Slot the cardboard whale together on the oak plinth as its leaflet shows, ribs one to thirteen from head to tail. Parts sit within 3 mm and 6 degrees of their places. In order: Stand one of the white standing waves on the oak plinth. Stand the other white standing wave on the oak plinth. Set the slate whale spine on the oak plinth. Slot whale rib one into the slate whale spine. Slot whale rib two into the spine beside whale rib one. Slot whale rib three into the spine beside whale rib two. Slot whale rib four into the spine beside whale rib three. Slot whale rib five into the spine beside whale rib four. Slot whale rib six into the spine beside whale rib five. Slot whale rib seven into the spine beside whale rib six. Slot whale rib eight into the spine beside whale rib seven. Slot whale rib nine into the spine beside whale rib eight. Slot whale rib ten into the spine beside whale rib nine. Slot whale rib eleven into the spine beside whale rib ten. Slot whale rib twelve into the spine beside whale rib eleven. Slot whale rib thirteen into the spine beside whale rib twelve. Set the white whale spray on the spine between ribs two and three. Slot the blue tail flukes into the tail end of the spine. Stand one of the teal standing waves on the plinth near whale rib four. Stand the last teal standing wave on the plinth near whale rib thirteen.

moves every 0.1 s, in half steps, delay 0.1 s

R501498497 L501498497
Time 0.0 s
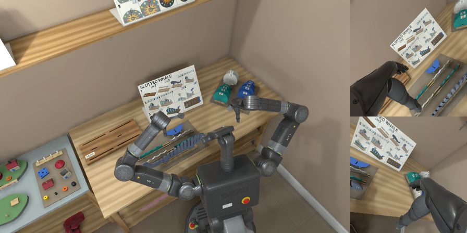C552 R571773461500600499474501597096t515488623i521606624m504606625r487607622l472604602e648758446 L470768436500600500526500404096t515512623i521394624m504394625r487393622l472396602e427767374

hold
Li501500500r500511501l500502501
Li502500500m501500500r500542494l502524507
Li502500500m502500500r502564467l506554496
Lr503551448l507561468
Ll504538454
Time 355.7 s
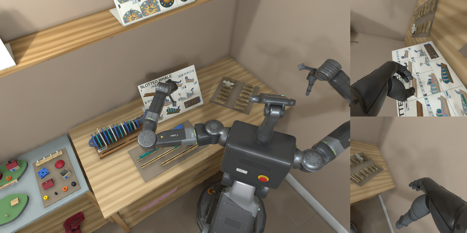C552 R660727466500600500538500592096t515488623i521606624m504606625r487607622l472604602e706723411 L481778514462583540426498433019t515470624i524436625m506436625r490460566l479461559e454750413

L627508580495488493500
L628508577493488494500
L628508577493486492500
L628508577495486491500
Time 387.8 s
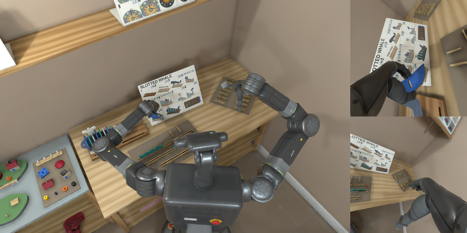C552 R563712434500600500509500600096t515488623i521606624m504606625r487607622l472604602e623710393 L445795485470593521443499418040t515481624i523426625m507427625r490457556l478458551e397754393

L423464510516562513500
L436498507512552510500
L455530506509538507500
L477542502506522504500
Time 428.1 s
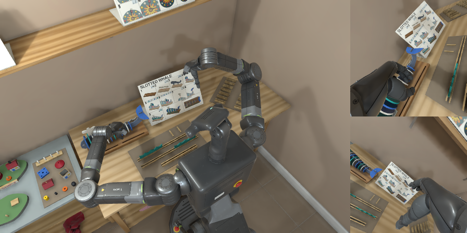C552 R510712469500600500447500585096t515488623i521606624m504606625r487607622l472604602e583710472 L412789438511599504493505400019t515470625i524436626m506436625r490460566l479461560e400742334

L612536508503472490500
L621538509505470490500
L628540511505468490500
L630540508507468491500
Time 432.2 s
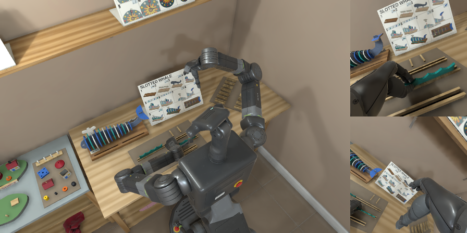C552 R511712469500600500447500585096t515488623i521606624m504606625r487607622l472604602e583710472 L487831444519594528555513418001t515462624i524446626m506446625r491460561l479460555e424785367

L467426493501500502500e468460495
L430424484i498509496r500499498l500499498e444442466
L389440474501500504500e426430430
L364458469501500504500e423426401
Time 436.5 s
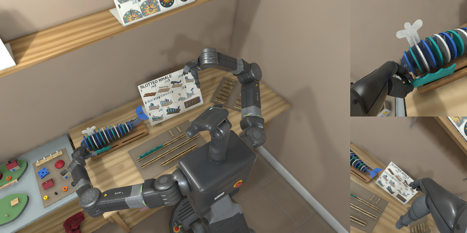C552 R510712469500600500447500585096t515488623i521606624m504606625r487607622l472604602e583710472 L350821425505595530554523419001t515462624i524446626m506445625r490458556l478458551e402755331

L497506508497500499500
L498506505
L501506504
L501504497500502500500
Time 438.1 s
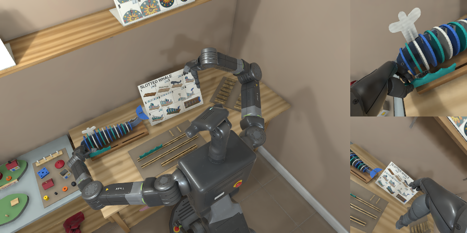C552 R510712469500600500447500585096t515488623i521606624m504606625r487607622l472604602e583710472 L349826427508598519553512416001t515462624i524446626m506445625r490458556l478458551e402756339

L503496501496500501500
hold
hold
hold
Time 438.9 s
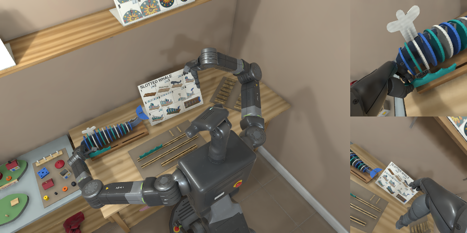C552 R510712469500600500447500585096t515488623i521606624m504606625r487607622l472604602e583710472 L349825427507598518553511416004t515463625i524445626m506444625r490458556l478458551e402756339

L480496486515498494500t500502500i500498500m500498500
L472498478525496488500t500502500i500497500m500497500
L466502468532496483500t500507500i500492500m500493500r500502502l500501502
L468504461537496484500t500505500r500502506l500501503
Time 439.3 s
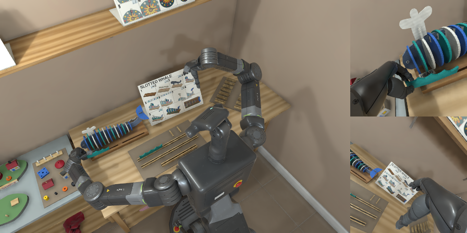C552 R510712469500600500447500585096t515488623i521606624m504606625r487607622l472604602e583710472 L344825423514594532555519419010t515466625i524441626m506441625r490458556l478459552e404762339

L482506460537496484500
L498504467533496485500l501502505
L509502479520498490500r500500502l501501504
L514498492r500500502l501501504
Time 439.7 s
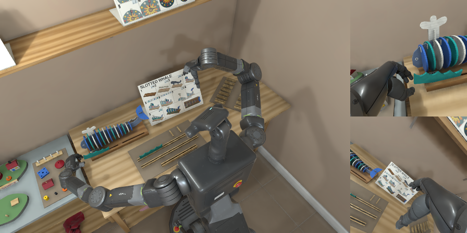C552 R510712469500600500447500585096t515488623i521606624m504606625r487607622l472604602e583710472 L341826418521584550560530425018t515470624i524436626m506436625r490460562l478461556e407768338

L517496504502500499500r500500502
L518496508r500500502e504510481
L527498513r500500502l500500501e504510477
L534498517e504506473
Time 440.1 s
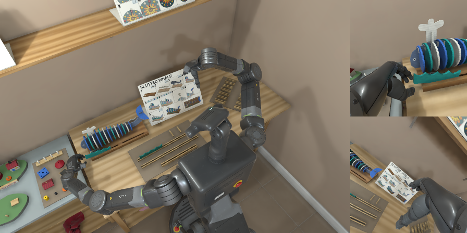C552 R510712469500600500447500585096t515488623i521606624m504606625r487607622l472604602e583710472 L345827419522583552560530426019t515470625i524436626m506436625r490460565l479461559e407771333

L538498520
L535498519
L532498516
L532498516
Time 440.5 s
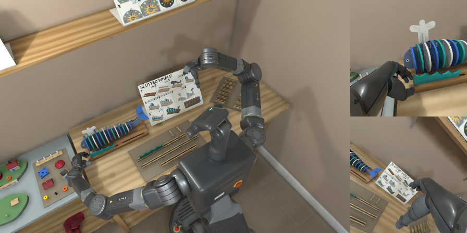C552 R510712469500600500447500585096t515488623i521606624m504606625r487607622l472604602e583710472 L352827423522583552560530426019t515470625i524436626m506436625r490460566l479461560e408771329

L528498513
L521498509
L513496506
L510498503
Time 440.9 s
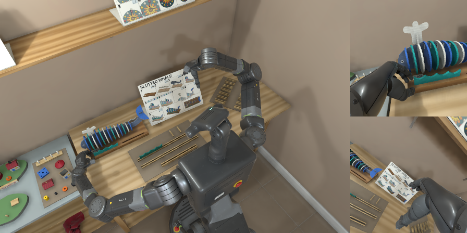C552 R510712469500600500447500585096t515488623i521606624m504606625r487607622l472604602e583710472 L355827425521583552560530426019t515470625i524436626m506436625r490460566l479461560e408770328

L507506502
L505514502i500500499
L504520500
L504520500
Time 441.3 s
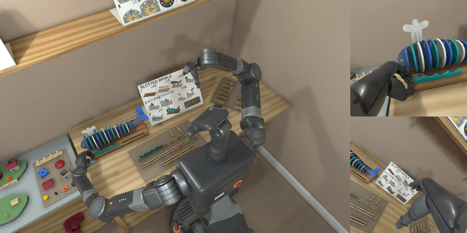C552 R510712469500600500447500585096t515488623i521606624m504606625r487607622l472604602e583710472 L355829425521583552560530426019t515470625i523436625m506436625r490460566l479461560e409772329

L502514499
L497506499
hold
hold
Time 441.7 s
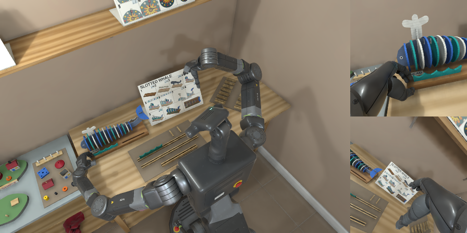C552 R510712469500600500447500585096t515488623i521606624m504606625r487607622l472604602e583710472 L355831424522583552560530426019t515470625i524436625m506437625r490460566l479461560e409774330

Li500500501m501499500
hold
hold
L502496499
hold
L501496497
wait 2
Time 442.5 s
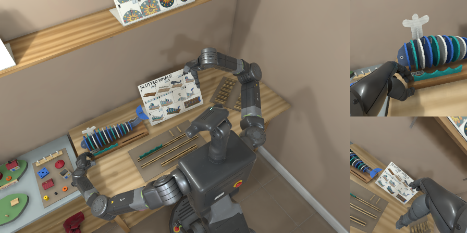C552 R510712469500600500447500585096t515488623i521606624m504606625r487607622l472604602e583710472 L354831424522583551560530426019t515470625i524436626m507436625r490460566l479461560e409774330

L502496499
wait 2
L499496496
L496494491
L492484484
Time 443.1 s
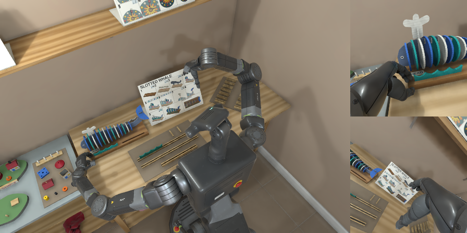C552 R510712469500600500447500585096t515488623i521606624m504606625r487607622l472604602e583710472 L354831424522583551560530426019t515470625i524436626m507436625r490460566l479461560e409774330

L491474476
L492456469
L499446468
L504440477e488454457
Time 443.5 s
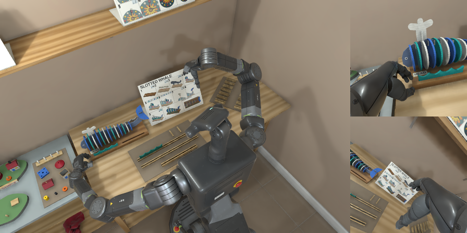C552 R510712469500600500447500585096t515488623i521606624m504606625r487607622l472604602e583710472 L352826419522583552560530426019t515470625i524436626m507436625r490460566l479461560e408769324

L512442491498500501500
L533428509495500504500
L560416518493500505500
L576426518494500507500
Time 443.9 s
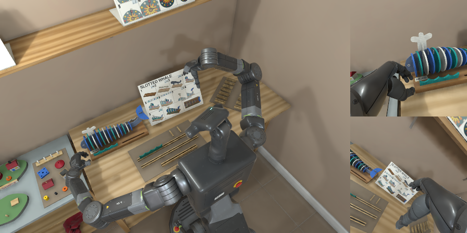C552 R510712469500600500447500585096t515488623i521606624m504606625r487607622l472604602e583710472 L356813418520584550560530425019t515470625i524436626m507436625r490460566l479461560e405757316

L577450516493500505500
L575468516491502505500
L574474519491500505500
L574482519491500505500
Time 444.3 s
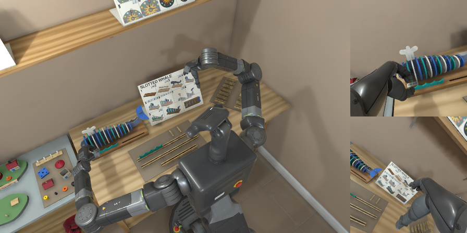C552 R510712469500600500447500585096t515488623i521606624m504606625r487607622l472604602e583710472 L370804421517588545558528424019t515470625i524436626m507436625r490460566l479461560e404747311

L576486518493500505500
L576490518491500505500
L586492523490500508500
L610494529488500509500
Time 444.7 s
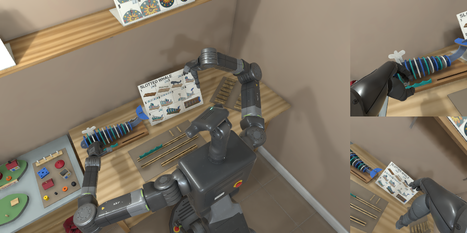C552 R510712469500600500447500585096t515488623i521606624m504606625r487607622l472604602e583710472 L383802424514590541557526422019t515470625i524436626m507436625r490460566l479461560e404746311

L633498535487500511500e494524539
L643502537485500512500
L644504539484500515500
L643510537483500513500
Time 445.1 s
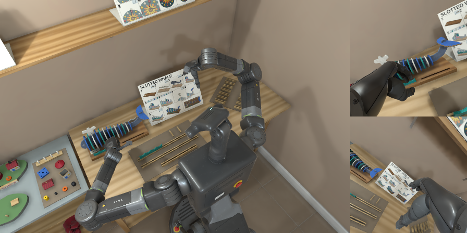C552 R510712469500600500447500585096t515488623i521606624m504606625r487607622l472604602e583710472 L410803431506595531555523420019t515470625i524436626m507436625r490460566l479461560e403753321

L645514537483500513500e503556614
L642520535483500513500e515558629
L640526534483500513500e530560639
L637540533485500512500e547566638
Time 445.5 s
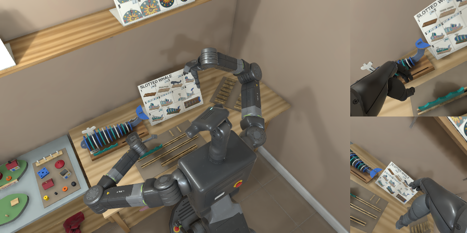C552 R510712469500600500447500585096t515488623i521606624m504606625r487607622l472604602e583710472 L437806437498598521553519418019t515470625i524436626m507436625r490460566l479461560e406765345

L618554528487500511500e556562618
L575566516492500507500e545550568
L536566505495500504500
L510552498
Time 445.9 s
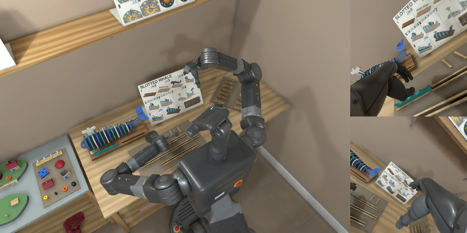C552 R511712470500600500447500585096t515488623i521606624m504606625r487607622l472604602e583710472 L457818442492599514552516416019t515470625i524436626m507436625r490460566l479461560e415775361

L501530497
L499512498
L499502498
hold
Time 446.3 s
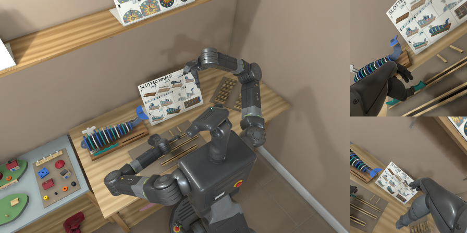C552 R511712469500600500447500585096t515488623i521606624m504606625r487607622l472604602e583710472 L457823442491599513552516416019t515470625i524436626m507436625r490460566l479461560e416777361

hold
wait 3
L499500498
hold
hold
